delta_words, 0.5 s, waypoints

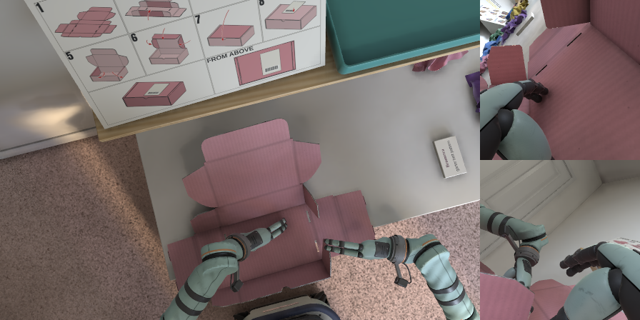R 231 1090 -101, -79 61 11, -60 -79 9, 81, tips 13 -11 103, 18 89 104, 3 90 105. L 49 1186 -87, 2 100 1, -88 2 -47, 81, tips 13 31 89, 18 -110 90, 4 -111 91. Base. Camera 1184, 0 100 9, 100 0 0

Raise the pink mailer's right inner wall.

R right 96 down 38 away 24 tipaway 2 cw 5 tipleft 9t501500500i500501500m500500500 L left 1 down 9 near 1 tipnear 1 ccw 1 tipleft 1t502499502i500500500m500512506 B500500500
